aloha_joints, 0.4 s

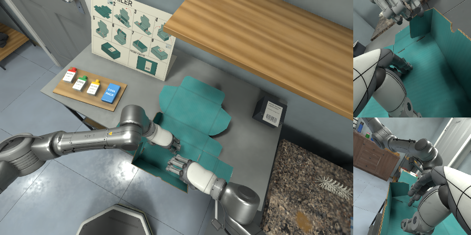R joints 73 81 -108 118 20 22 53, 527 -185 111, 6 47 -88, 32 83 46, 50, tips 13 18 134, 25 84 135, 6 84 136, -11 84 132. L joints 57 19 -53 88 71 -66 -21, 622 -101 16, 1 -2 -100, -5 100 -2, 104, tips 9 8 133, 25 -113 135, 6 -115 135, -11 -113 132. Torso joints 770. Base. Camera 452 -132 738, 41 2 -91, 31 -94 12
[0.993, 0.336, -0.931, 1.544, 1.235, -1.151, -0.374, 1.00, 0.009, 0.008, 0.133, 0.025, -0.113, 0.135, 0.006, -0.115, 0.135, -0.011, -0.113, 0.132, 1.283, 1.421, -1.879, 2.062, 0.355, 0.383, 0.922, 0.48, 0.013, 0.018, 0.134, 0.025, 0.084, 0.135, 0.006, 0.084, 0.136, -0.011, 0.084, 0.132, 0.770, 0.000, 0.000, 0.000]

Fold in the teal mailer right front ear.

[1.002, 0.321, -0.952, 1.509, 1.237, -1.169, -0.376, 0.87, 0.009, 0.006, 0.134, 0.025, -0.113, 0.135, 0.006, -0.109, 0.138, -0.011, -0.113, 0.132, 0.710, 1.523, -1.279, 2.353, 0.507, 0.033, 0.627, 0.48, 0.013, 0.018, 0.134, 0.024, 0.084, 0.136, 0.006, 0.084, 0.136, -0.011, 0.084, 0.132, 0.770, 0.000, 0.000, 0.000]
